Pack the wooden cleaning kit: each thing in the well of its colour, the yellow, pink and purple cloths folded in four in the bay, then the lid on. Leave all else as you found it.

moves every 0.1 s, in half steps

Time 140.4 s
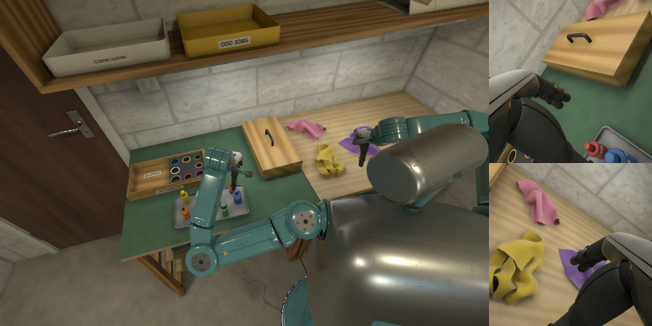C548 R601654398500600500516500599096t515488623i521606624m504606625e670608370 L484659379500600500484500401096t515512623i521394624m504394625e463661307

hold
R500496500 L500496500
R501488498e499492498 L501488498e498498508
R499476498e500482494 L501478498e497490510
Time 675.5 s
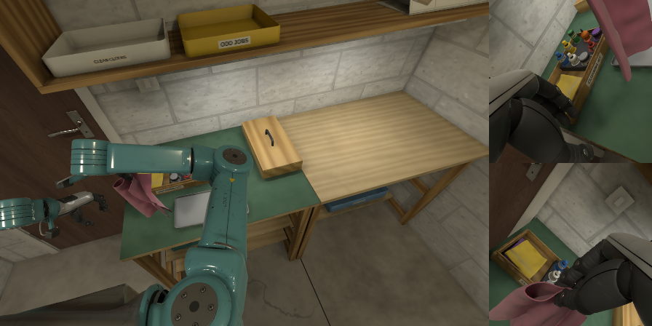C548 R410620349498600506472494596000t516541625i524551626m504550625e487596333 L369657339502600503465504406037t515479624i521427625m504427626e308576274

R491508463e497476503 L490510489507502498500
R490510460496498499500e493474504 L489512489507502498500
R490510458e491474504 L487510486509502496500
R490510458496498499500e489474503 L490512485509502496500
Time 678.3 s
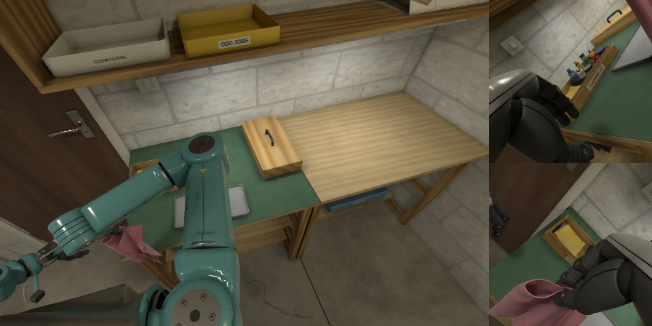C548 R404641319500600500467500594000t516541625i524551626m504550625e475587334 L360674322518591538462542417037t515479624i521427625m504427626e295607240

hold
hold
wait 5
R499502502
hold
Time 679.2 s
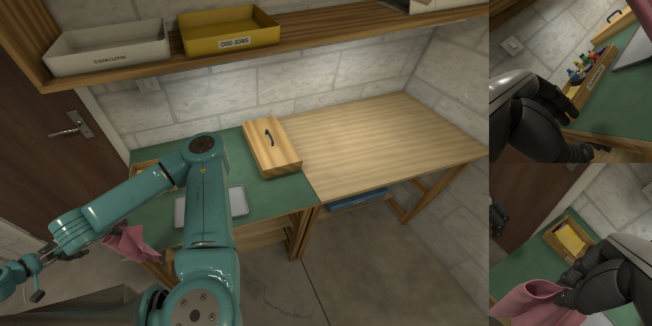C548 R404641319500600500467500594000t516541625i524551626m504550625e475587334 L360674322518591538462542417037t515479624i521427625m504427626e296607240

R497504503
R496506507
R494510513
R495510519
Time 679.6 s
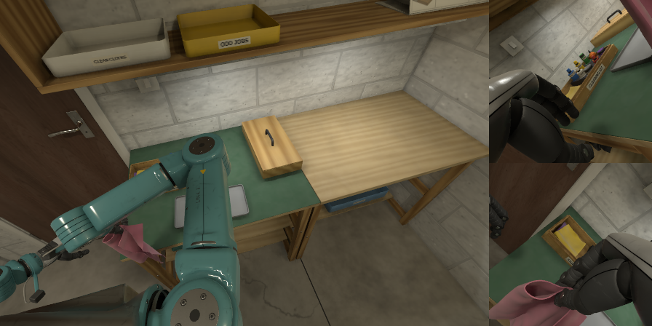C548 R403642321500600500467500594000t516541625i524551626m504550625e475588334 L360674322518591538462542417037t515479624i521427625m504427626e296607240

R492510523e502498501
R491510527e502496501
R489508532
R490508537
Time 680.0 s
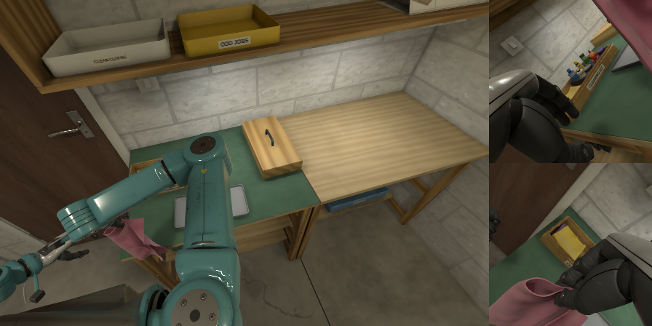C548 R401644327500600500467500594000t516541625i524551626m504550625e476588334 L360674322518591538462542417037t515479624i521427625m504427626e295607240

R490508539
R490506539
R490508539
R488510538
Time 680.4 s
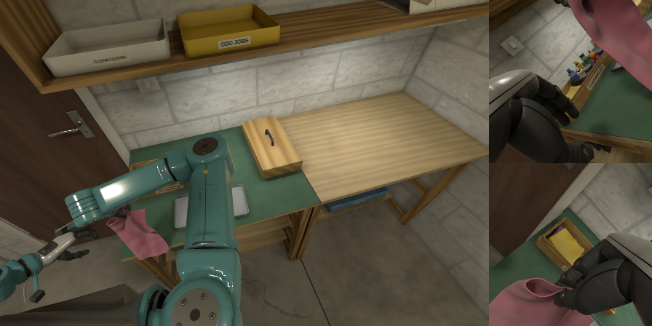C548 R399646336500600500467501594000t516541625i524551626m504550625e477589334 L360674322518591538462542417037t515479624i521427625m504427626e295607240

R488514536
R491518535
R491520533e496504499
R491522533
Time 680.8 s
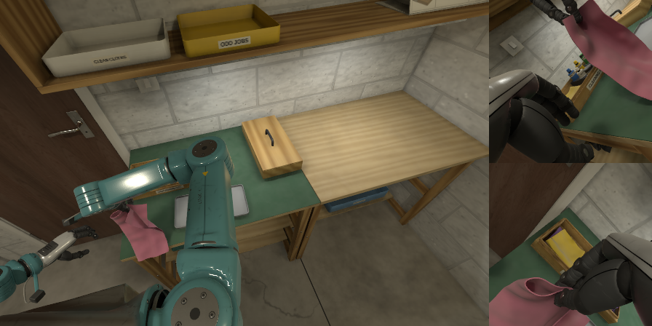C548 R397650343500600500467500594000t516541625i524551626m504550625e476590334 L360674322518591538462542417037t515479624i521427625m504427626e295607240

R492524531
R494528530502502501500
R494528530
R493530527
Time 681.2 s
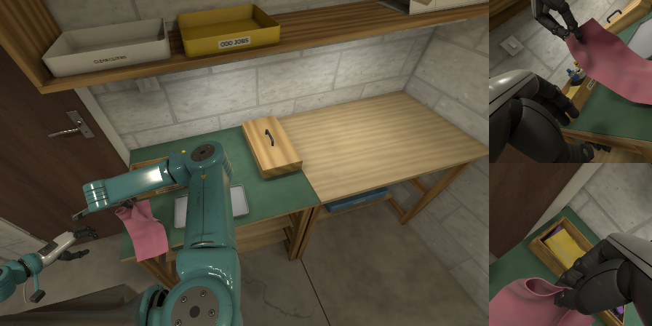C548 R395656350500600500468500595000t516541625i524551626m504550625e475593333 L360674322518591538462542417037t515479624i521427625m504427626e295607240

R493530525
R494532523500502500500
R494532523
R494534523
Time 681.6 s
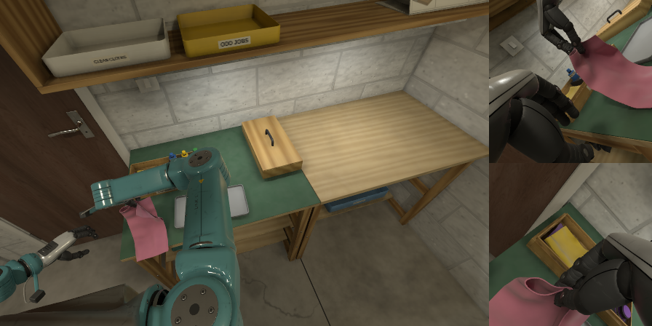C548 R393663355500600500469500595000t516541625i524551626m504550625e473597333 L360674322518591538462542417037t515479624i521427625m504427626e295607240

R494534523e488512497
R494534523500502500500
R494534521
R495534519
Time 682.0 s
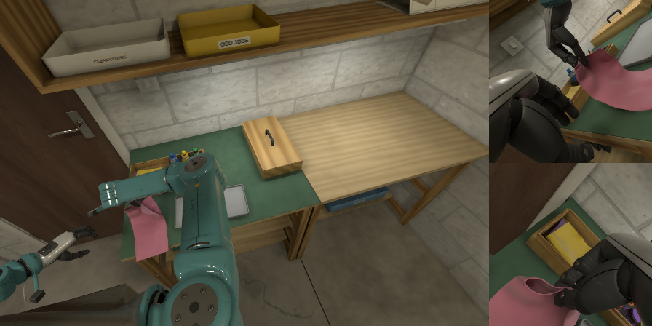C548 R392671359501600500470501595000t516541625i524551626m504550625e470601332 L360674322518591538462542417037t515479624i521427625m504427626e295607240

R495534519501502502500
R497534520
R495532519
R495532517502500501500
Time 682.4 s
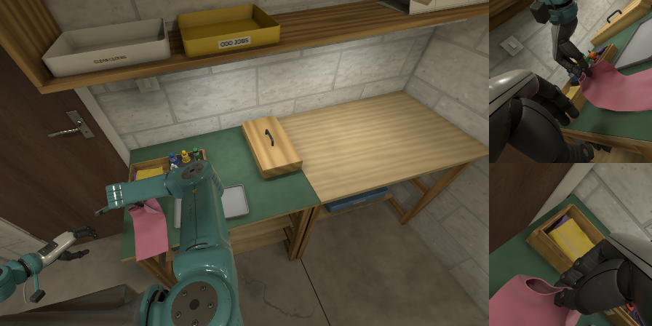C548 R391678364500600500470500596000t516541625i524551626m504550625e468605330 L360674322518591538462542417037t515479624i521427625m504427626e295607240

R496532515
R496532514504500501500
R496530514
R496530514e484510491
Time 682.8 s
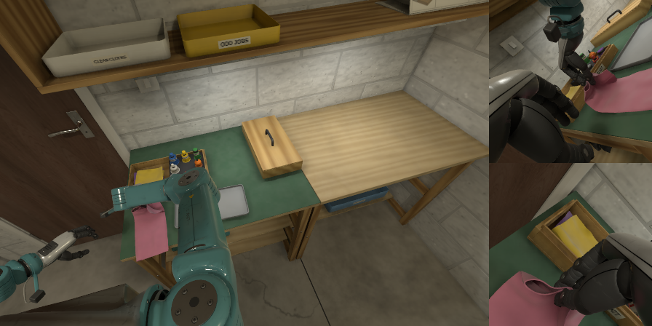C548 R390685367500600502470498595000t516541625i524551626m504550625e465610328 L360674322517591538462542417037t515479624i521427625m504427626e295607240

R496528514502500501500
R497524512
R500520508502500501500
R498514506
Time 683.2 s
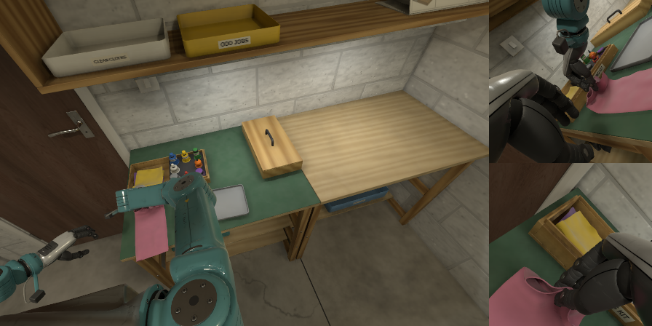C548 R390690369499600503470497595000t516541625i524551626m504550625e462612326 L360674322518591538462542417037t515479624i521427625m504427626e295607240

R499508504
R499504502
hold
hold
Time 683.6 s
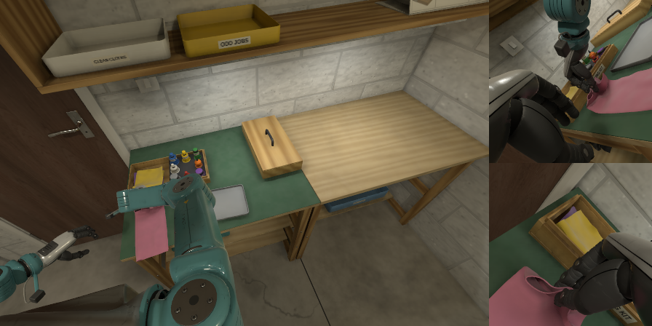C548 R389691369499600503470497595000t516541625i524551626m504550625e462613326 L360674322518591538462542417037t515479624i521427625m504427626e295607240

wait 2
R499502502t502524489i496485493m500494496
R499504502502502501500t501512494i497493496m500500498
R497504503t500498499i498505500m500508500
R499506504t500492500i498510500m501511501
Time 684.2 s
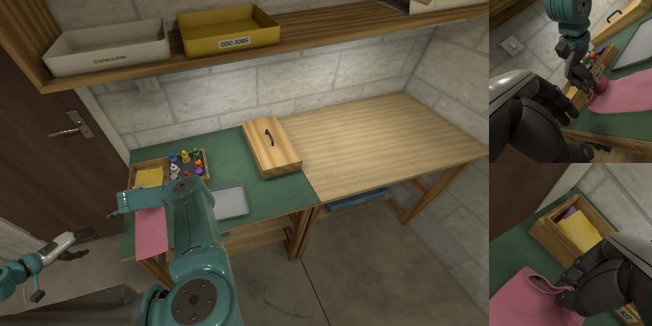C548 R389691370499600504471496596000t515541624i523553626m504552624e461613325 L360674322518591538462542417037t515479624i521427625m504427626e295607240

R498506506500502500500t500490500i498509499m501511501
R498506506i498507499m500506500
R497506503502502501500t500497500i499502500m500502500
R497506503
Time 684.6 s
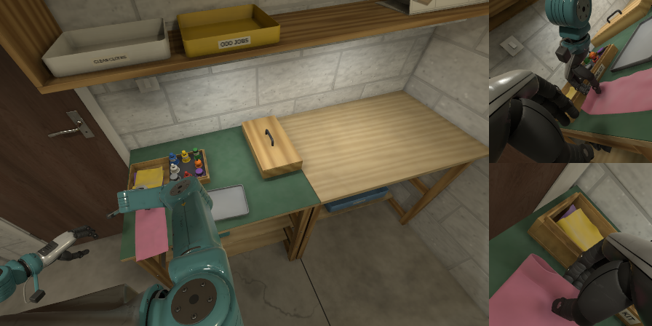C548 R389693371499600504472496596016t515532624i521562625m504562625e460614324 L360674322518591538462542417037t515479624i521427625m504427626e295607240

R498506506502502501500m500499500
R500506506502504501500
R502506507502508501500
R504504507504512501500
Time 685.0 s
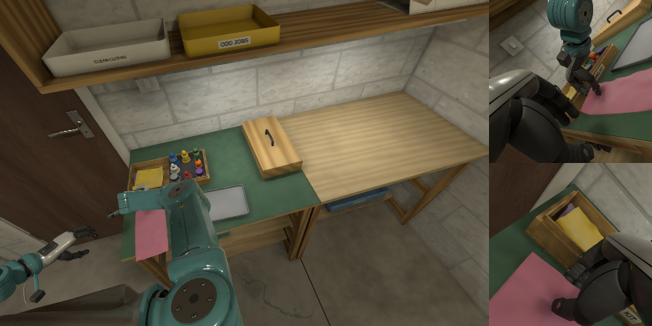C548 R389694372499600506476494597015t515532624i521562625m504561625e458615323 L360674322518591538462542417037t515479624i521427625m504427626e295607240

R508504508508516502500
R512504507508522502500
R514502508508524500500
R516502510508524500500e493518488
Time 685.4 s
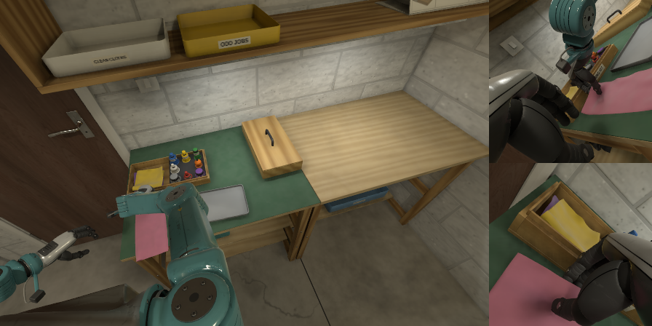C548 R391694374499599511490489599015t515532624i521561625m504561625e456617321 L360674322518591538462542417037t515479624i521427625m504427626e295607240

R516502510508522500500e495522486
R516500509508520500500e493522486
R516498510506520500500e492518485
R516498510506520500500e490516485
